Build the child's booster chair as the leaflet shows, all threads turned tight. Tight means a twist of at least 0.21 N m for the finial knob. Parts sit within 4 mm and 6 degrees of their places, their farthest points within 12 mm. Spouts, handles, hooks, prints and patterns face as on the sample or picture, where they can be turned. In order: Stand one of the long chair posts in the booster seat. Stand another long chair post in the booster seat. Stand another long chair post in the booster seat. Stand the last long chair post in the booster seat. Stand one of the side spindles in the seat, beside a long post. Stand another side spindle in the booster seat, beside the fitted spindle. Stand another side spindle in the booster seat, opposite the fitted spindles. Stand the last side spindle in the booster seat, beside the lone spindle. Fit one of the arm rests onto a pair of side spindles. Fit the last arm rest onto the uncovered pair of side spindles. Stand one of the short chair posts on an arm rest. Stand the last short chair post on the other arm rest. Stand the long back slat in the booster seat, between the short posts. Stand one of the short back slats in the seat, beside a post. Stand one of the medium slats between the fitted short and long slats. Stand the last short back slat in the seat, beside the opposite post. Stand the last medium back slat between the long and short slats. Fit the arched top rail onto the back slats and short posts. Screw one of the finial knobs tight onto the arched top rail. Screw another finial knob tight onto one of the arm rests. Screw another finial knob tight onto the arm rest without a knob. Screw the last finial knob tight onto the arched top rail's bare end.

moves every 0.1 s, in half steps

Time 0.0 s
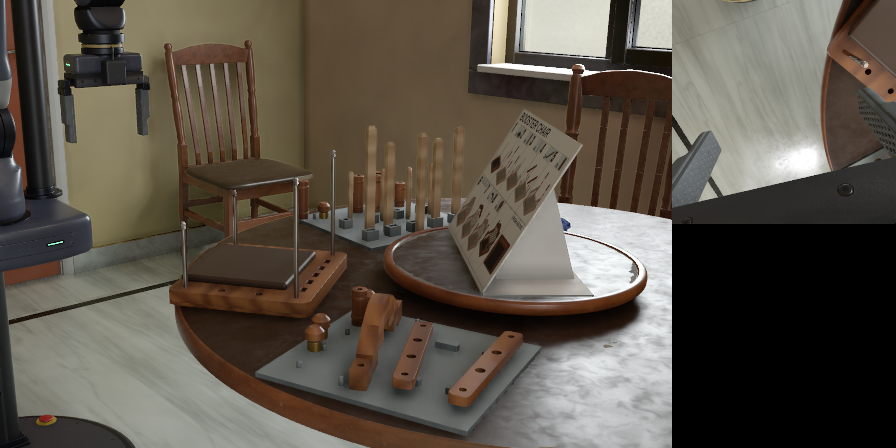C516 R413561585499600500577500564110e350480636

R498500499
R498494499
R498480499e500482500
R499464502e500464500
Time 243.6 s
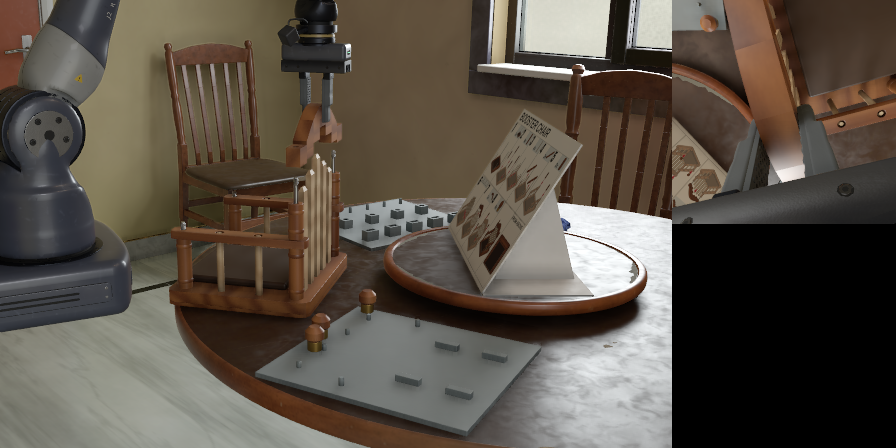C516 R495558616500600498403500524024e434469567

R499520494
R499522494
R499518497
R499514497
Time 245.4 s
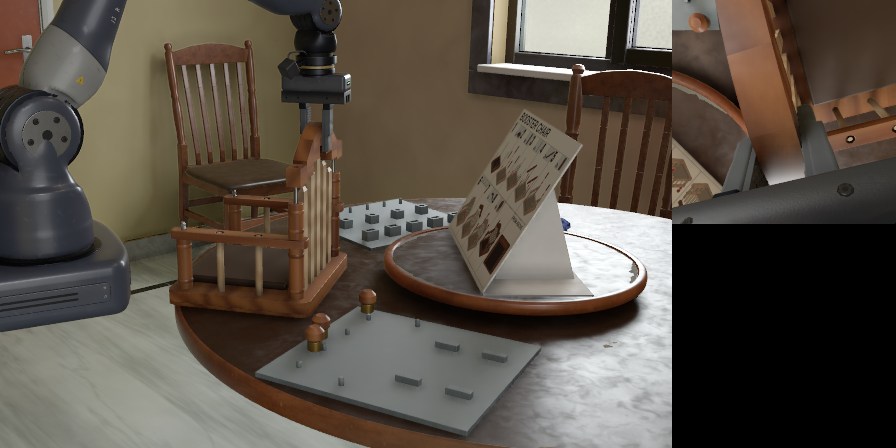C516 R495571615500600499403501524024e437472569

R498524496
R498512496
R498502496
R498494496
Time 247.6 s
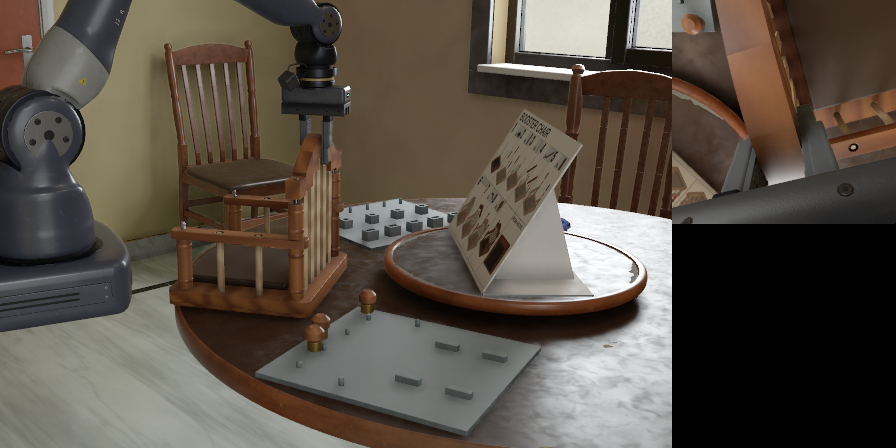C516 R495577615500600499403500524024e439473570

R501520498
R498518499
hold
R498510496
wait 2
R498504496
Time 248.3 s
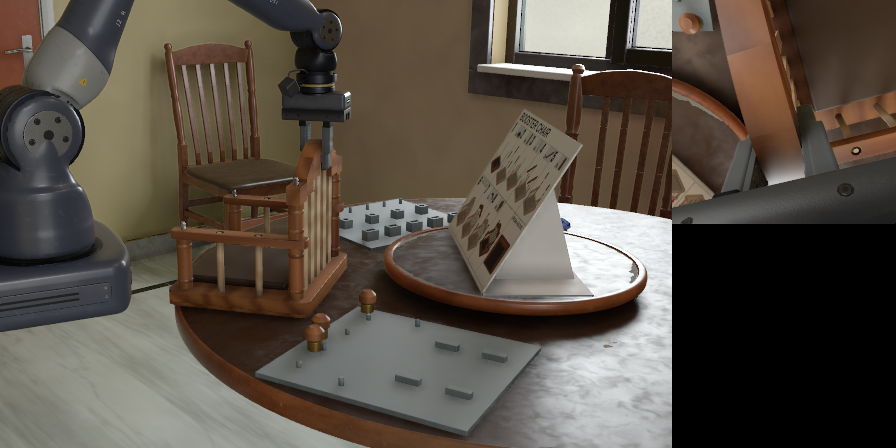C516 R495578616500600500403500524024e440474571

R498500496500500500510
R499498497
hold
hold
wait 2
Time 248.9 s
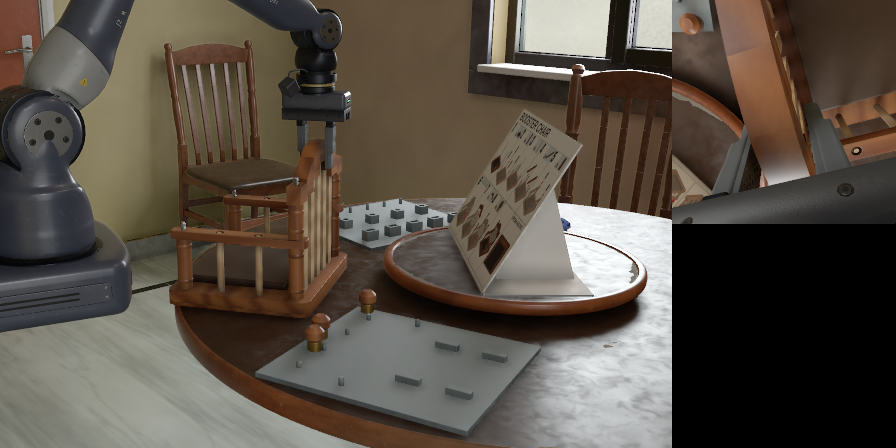C516 R495578615500600500403500524034e440474571

R498482499
R498462499
R497444498
R500436496500500500511
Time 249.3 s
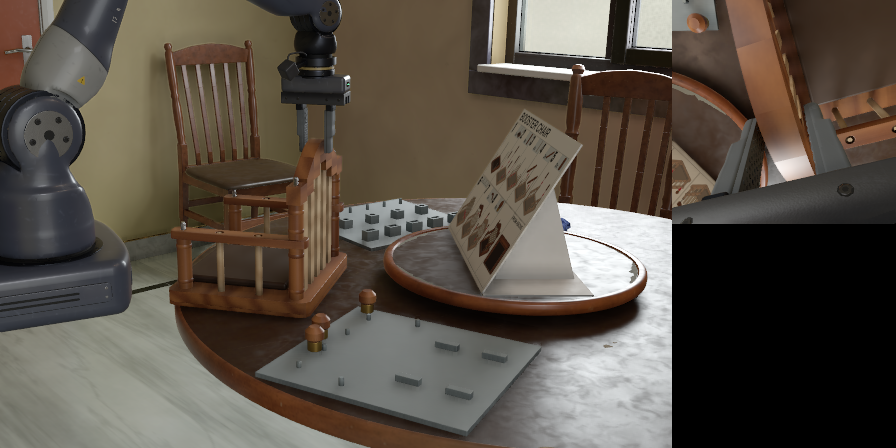C516 R495569615500600500403500524034e437472569

R506430490500498500500
R514434478500494500500
R528454458500490500500
R543482437500486500500
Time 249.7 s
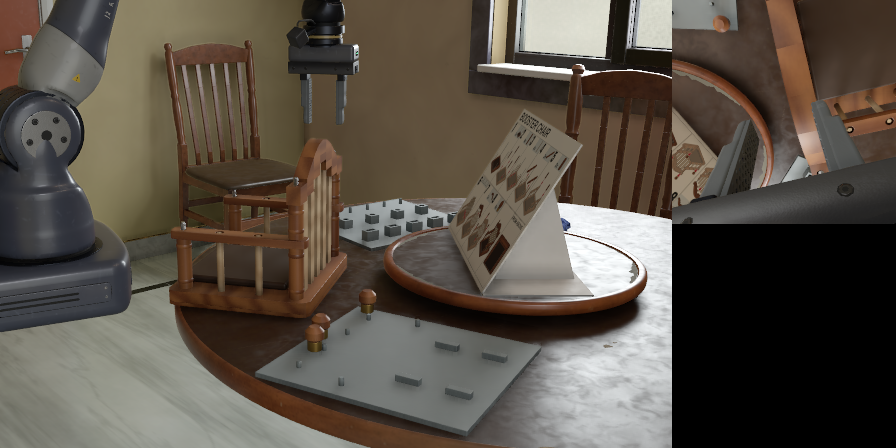C516 R499558609500600500402500519045e434469564

R554510423499482502500
R557530418500480500500
R554552423500482500500
R550568430500484500500
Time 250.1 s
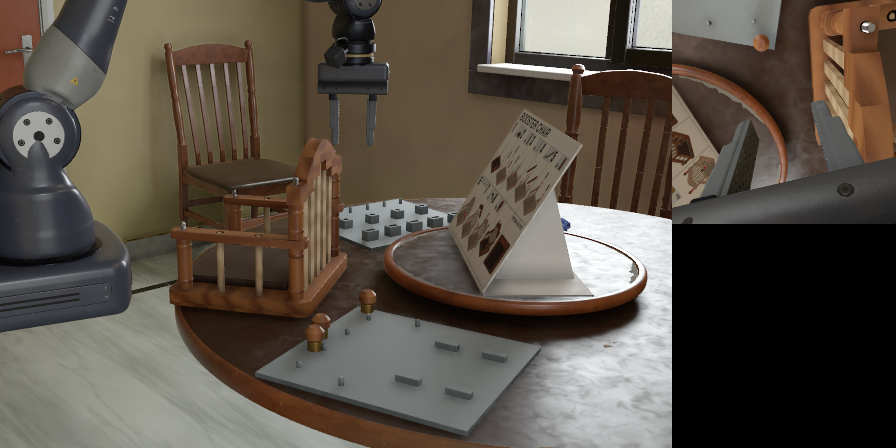C516 R511566592499600500400499505045e441471560

R539582444500486500500
R527594460498490499500
R515602476
R507606488501498498500
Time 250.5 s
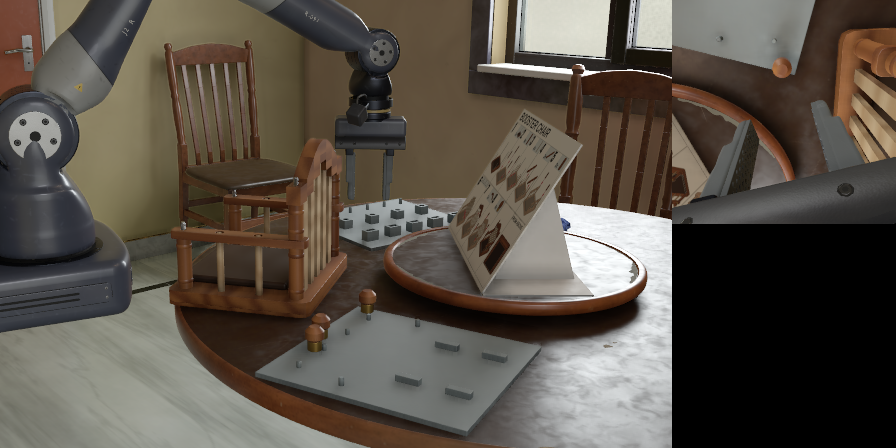C516 R517588585499600500400499499045e453478560

R501608494501498498500
R499606497
R498596499
R498582499
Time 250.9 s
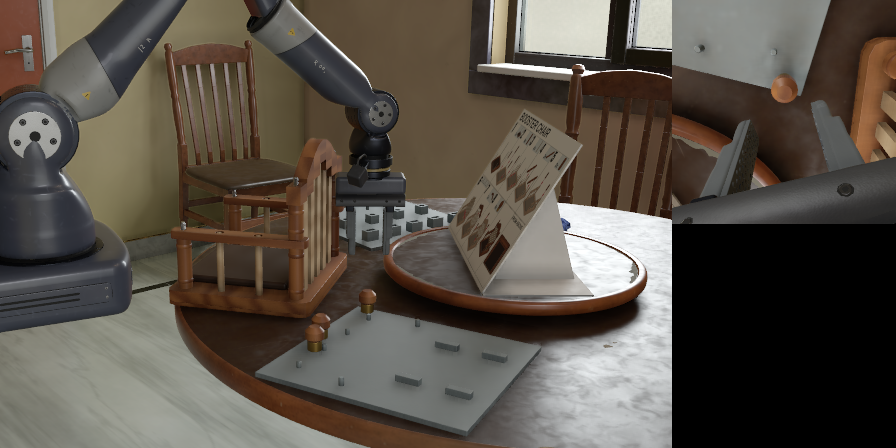C516 R517610585499600500400499498045e463488563

R498562499
R498538499
R498516499
hold
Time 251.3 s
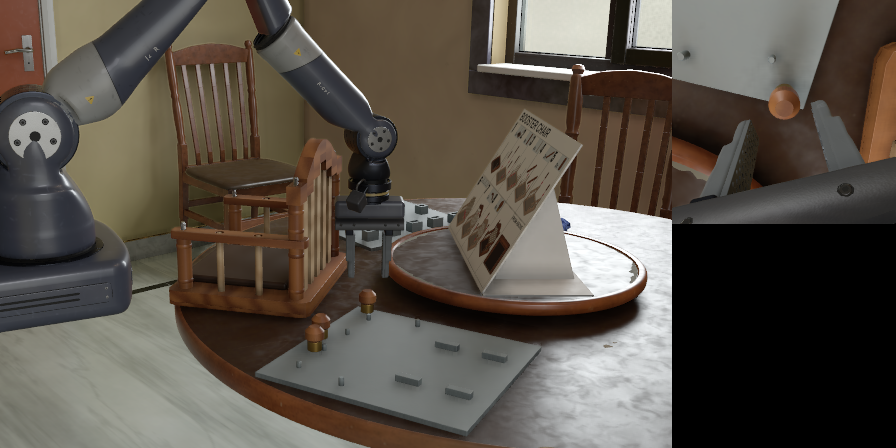C516 R517617585500600500400500498045e467493565

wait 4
R499498502
hold
hold
hold
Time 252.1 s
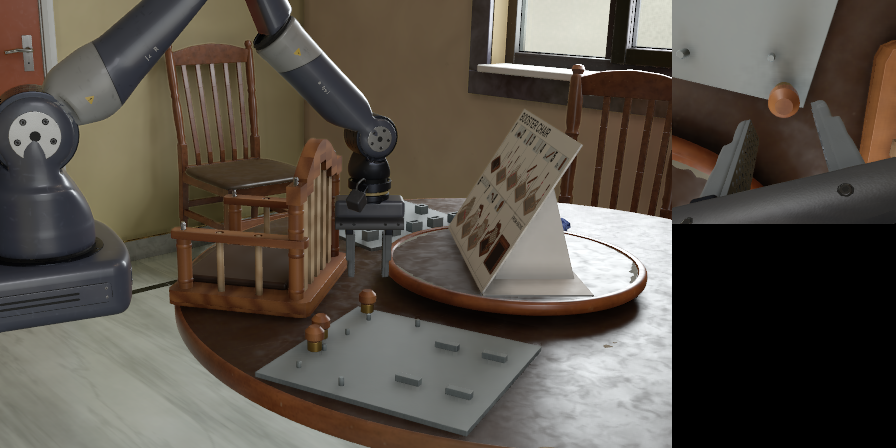C516 R517617585500600500400500498045e467493565

R498512499
R497526498
R498536499
R498540499
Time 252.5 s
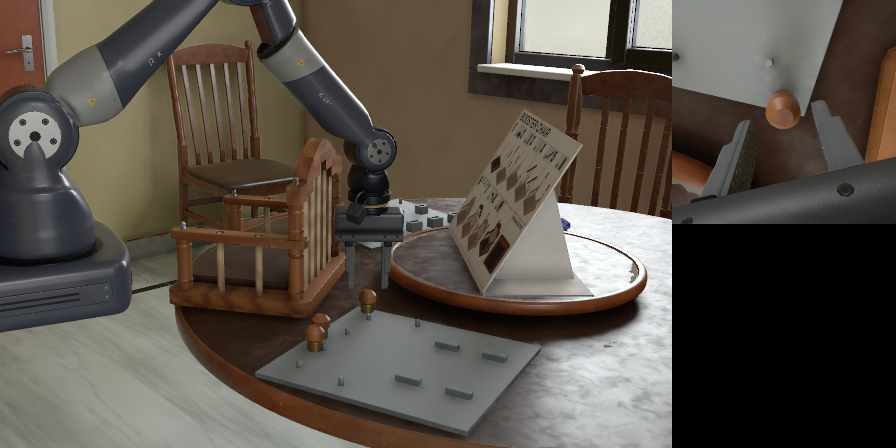C516 R517623585499600500400499498045e469496566

R498536499
R498524499
R499512497
hold
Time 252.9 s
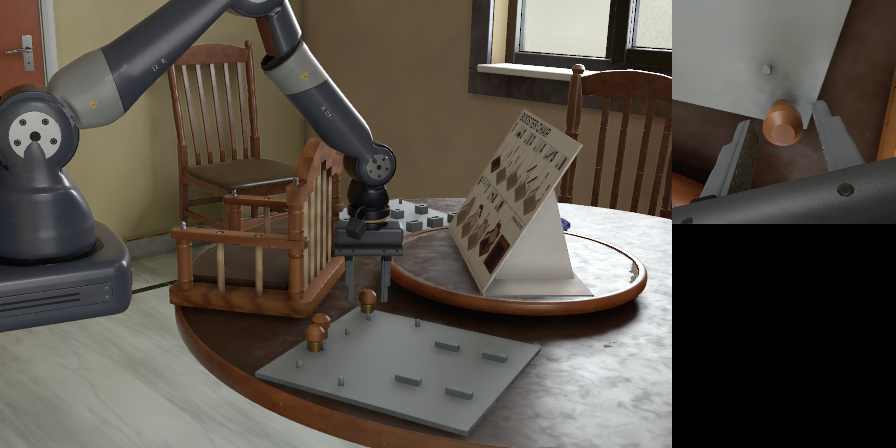C516 R517628585500600500400500498045e472500567

R498498499
R498498499500500500460
R498498499500500500460
R498498499500500500461
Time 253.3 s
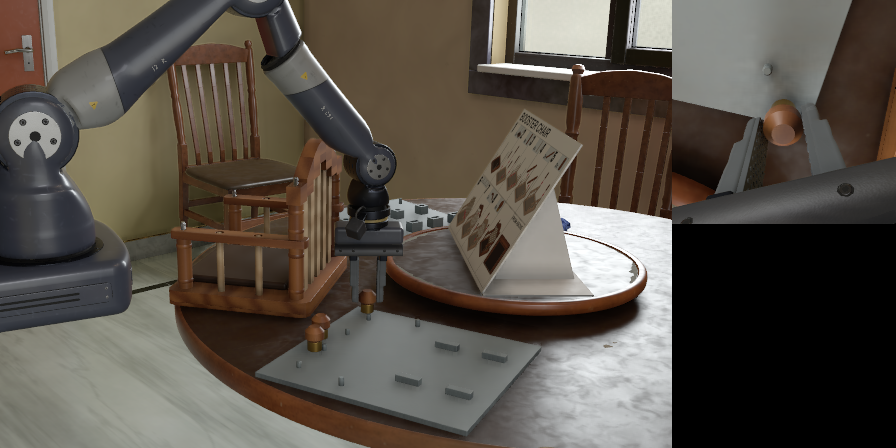C516 R517628585499600500400499498028e472500567

hold
hold
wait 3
R498484499
R498466499
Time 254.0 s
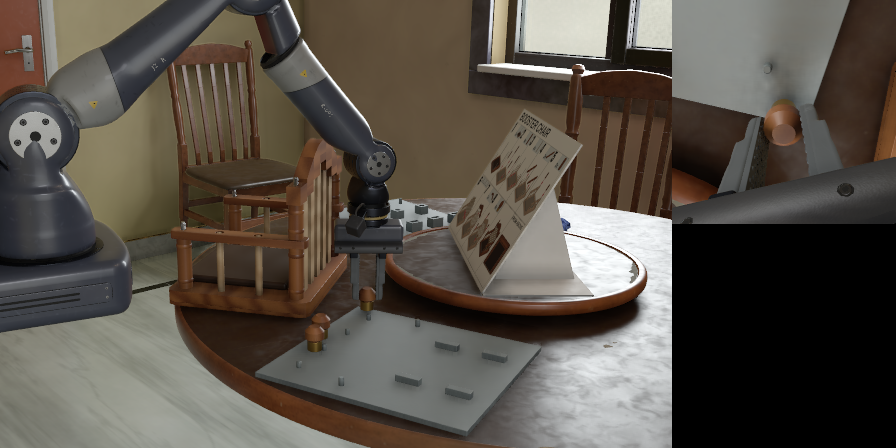C516 R517626585499600500400499498027e471500567

R498446499
R498430499
R498414499
R494402499
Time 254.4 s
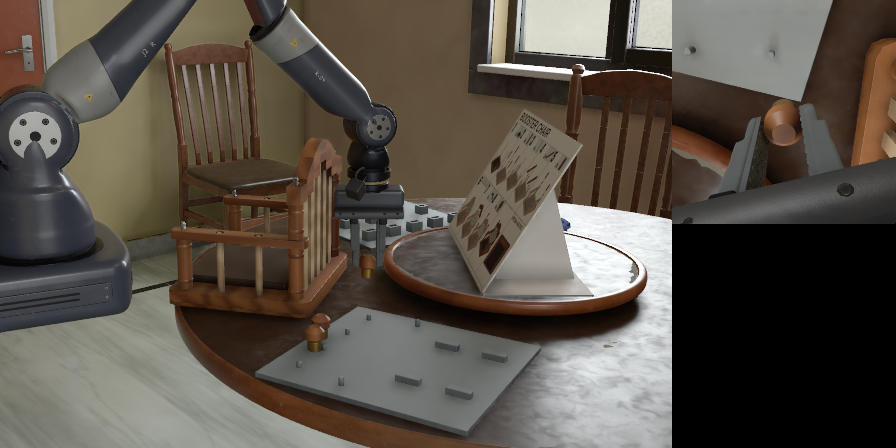C516 R517610585500600500400500498027e465490565

R484398499
R475400499
R465404500
R453408500
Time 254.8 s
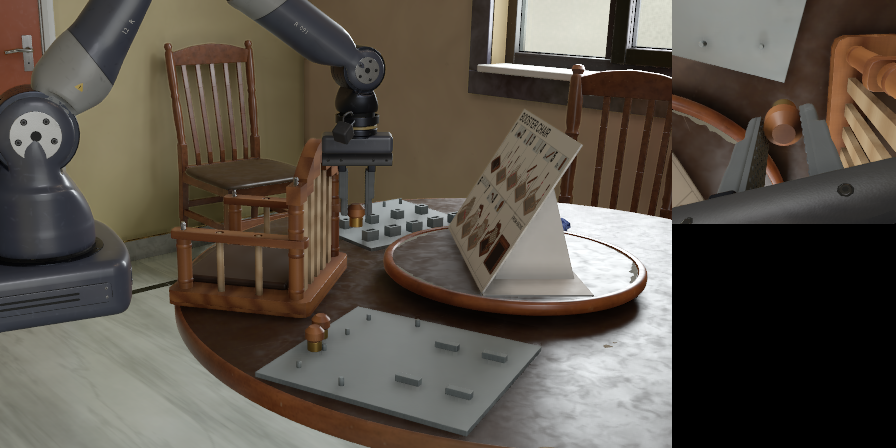C516 R510589585500600500400500498027e452478561

R443414500
R436418501
R432428500
R431434502
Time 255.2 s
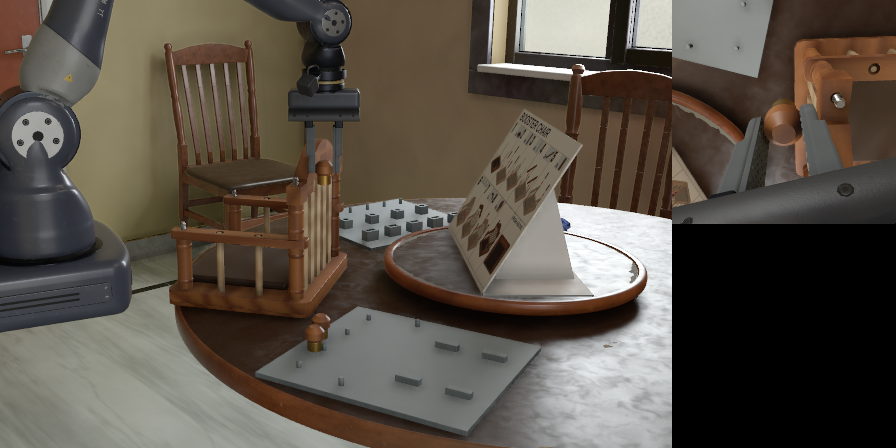C516 R497572586500600500400500498027e436467556

R438446502
R451462500
R469484500
R484500499
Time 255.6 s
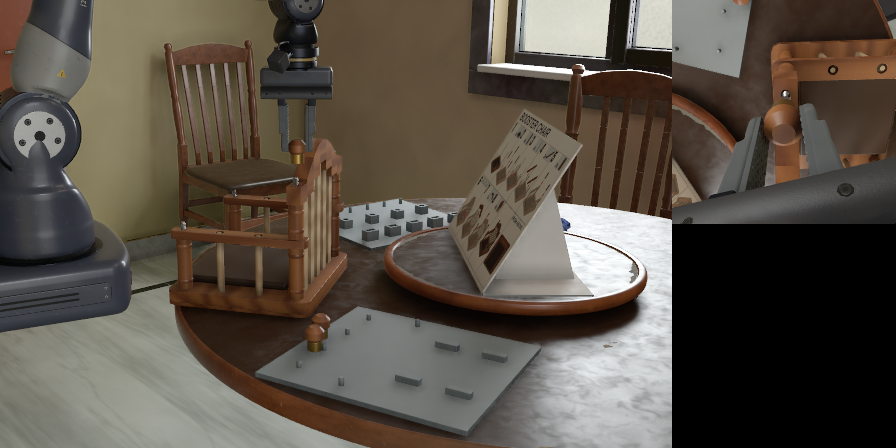C516 R487566586500600500400500498027e424463552

hold
hold
hold
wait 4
R501512498
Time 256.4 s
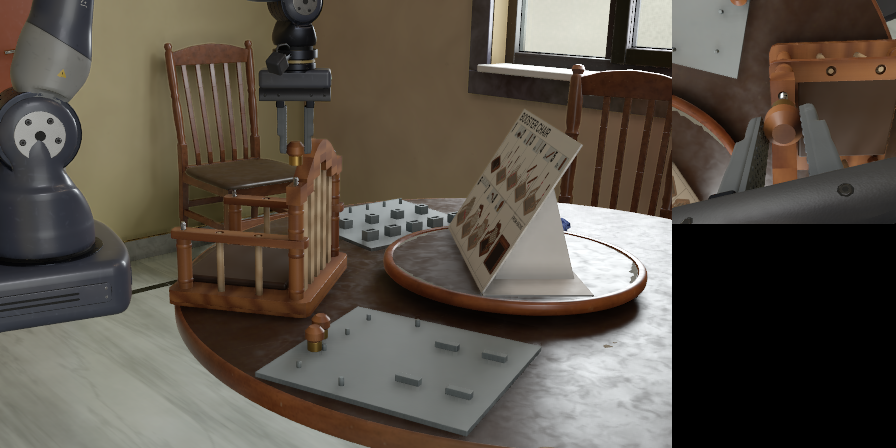C516 R487566586500600500400500498027e424463552

R501522498
R498522499
R498516499
R498514499
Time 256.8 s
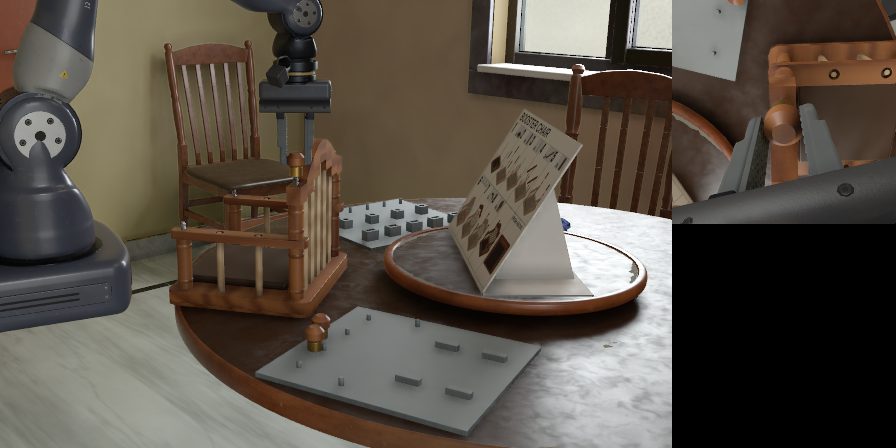C516 R487571586500600500400500498027e427463554

R501514498
R499514497
R499510497
R500504500
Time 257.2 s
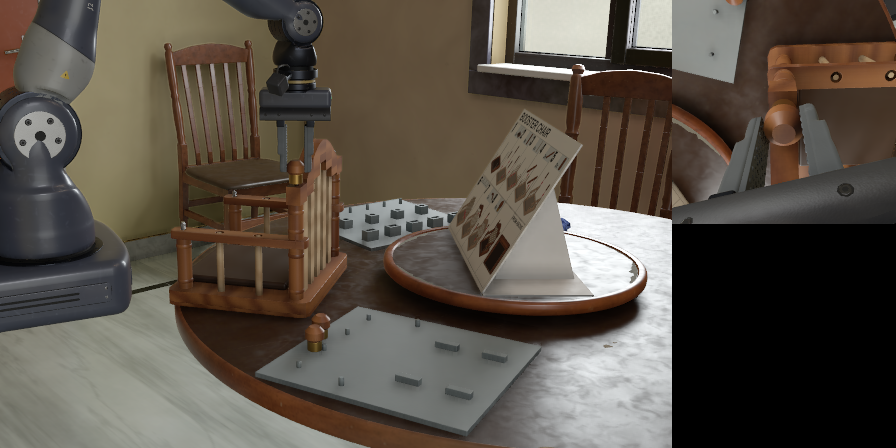C516 R487574586499600500400499498027e428464554

hold
hold
R501500498500544500500
R501500498500590500500
R501500498500606500500
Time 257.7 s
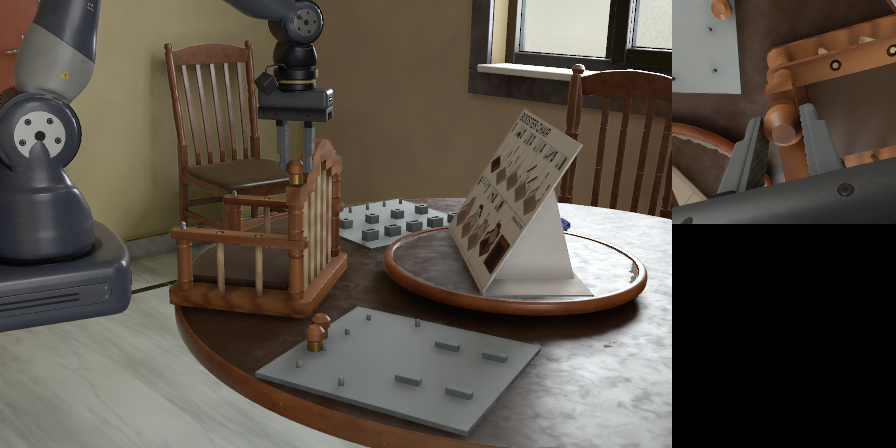C516 R487574586499600500405499530027e428464554

R500500500500606500500
R500500500500606500500
R500500500500608500500
R498500499500608500500
